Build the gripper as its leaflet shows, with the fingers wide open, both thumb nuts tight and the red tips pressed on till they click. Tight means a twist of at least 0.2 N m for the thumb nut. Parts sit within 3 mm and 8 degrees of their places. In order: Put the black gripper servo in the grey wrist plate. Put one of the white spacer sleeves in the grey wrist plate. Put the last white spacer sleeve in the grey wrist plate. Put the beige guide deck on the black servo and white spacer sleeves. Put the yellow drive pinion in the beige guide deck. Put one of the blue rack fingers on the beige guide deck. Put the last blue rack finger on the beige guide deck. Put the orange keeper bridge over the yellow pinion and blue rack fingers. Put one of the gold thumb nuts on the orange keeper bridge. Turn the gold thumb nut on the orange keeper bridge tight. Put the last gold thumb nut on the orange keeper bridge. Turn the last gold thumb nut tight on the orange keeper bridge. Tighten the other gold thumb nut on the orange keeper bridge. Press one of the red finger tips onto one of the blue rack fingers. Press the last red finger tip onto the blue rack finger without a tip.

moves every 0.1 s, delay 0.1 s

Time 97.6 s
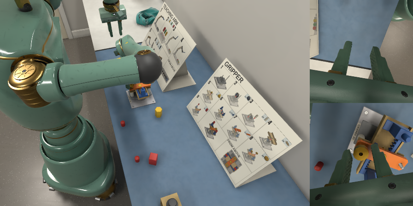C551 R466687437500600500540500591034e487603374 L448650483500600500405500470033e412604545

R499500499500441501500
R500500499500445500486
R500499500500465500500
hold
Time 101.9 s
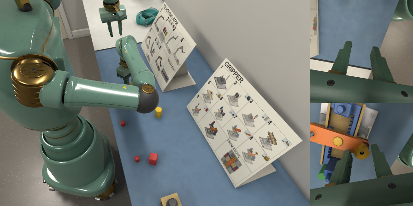C551 R466688437500600500453500412033e486630367 L448650483500600500405500470033e412604545

R499499500500441500500
R500499500500442501500
R500499500500442501500
R500499500501441501500
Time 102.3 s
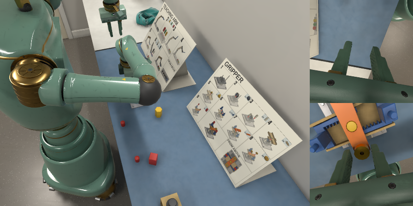C551 R466688437500600499536500407033e487622369 L448650483500600500405500470033e412604545

R499499500501441500500
R499499500501441500500
R500499500500441500500
R500500500500442501500
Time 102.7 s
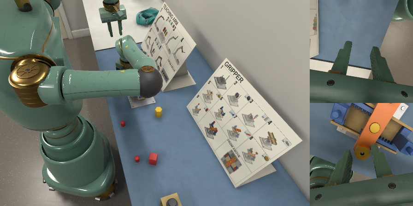C551 R466688437500600500597500477033e488614371 L448650483500600500405500470033e412604545

R500500500500442501500
R499499500501442501500
R499499500501442500500
R500499499501441500500
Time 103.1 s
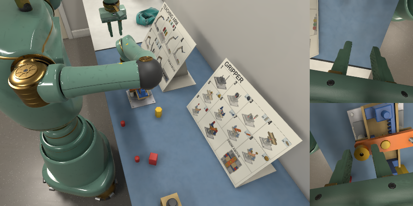C551 R466688437500600500582500558033e488607373 L448650483500600500405500470033e412604545

R500499499500441500500
R500499500500441501500
R499500500500441501500
R500500500501441500500
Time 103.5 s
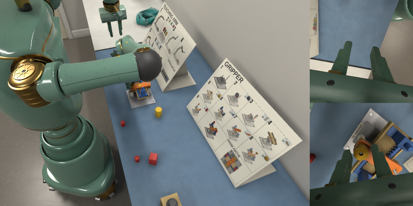C551 R466688437500600500509500600033e487602375 L448650483500600500405500470033e412604545

R500499500501445500487
R500499500500465500500
hold
R499499501500498500500
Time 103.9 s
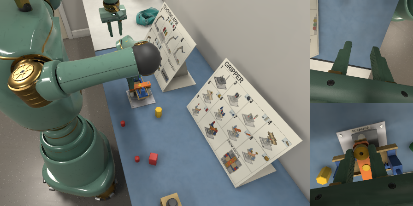C551 R466688437500600500468500595025e486599376 L448650483500600500405500470033e412604545

R499499501500504500500
R499499501500524500495
R499499501500546500500
R499499501500558500500
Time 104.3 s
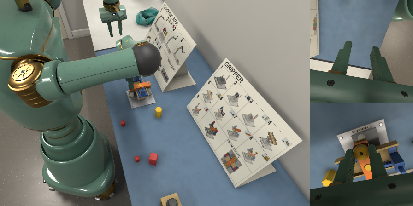C551 R466688437500600500510500599024e487600376 L448650483500600500405500470033e412604545

R499499501500560500500
R499499501500560500500
R499499501500560500500
R499499501500560500500e502518493
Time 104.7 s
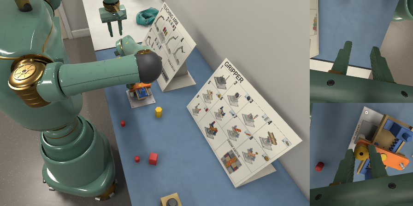C551 R466688437500600500582500558024e488605373 L448650483500600500405500470033e412604545

R499499500500560500500
R499499500500560500500
R499499500500560500500
R499499500500560500500
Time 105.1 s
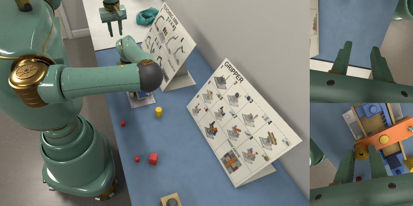C551 R466688437500600500597500476024e488613371 L448650483500600500405500470033e412604545

R499499500499560500500
R499500500499559500500
R499500500500560499500
R499500500500559499500
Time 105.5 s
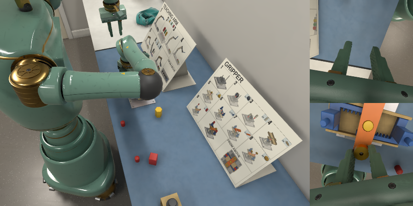C551 R467688437500600500554500416024e488619369 L448650483500600500405500470033e412604545

R499500500500560500500
R499500501500560500500
R499500501500560500500
R499500501500560500500
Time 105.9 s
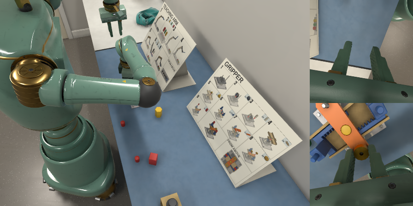C551 R467688437501600500462500408024e487627368 L448650483500600500405500470033e412604545

R499500501500559500500
R499500501500559500500
R499500501500556500500
R499500501500536500500
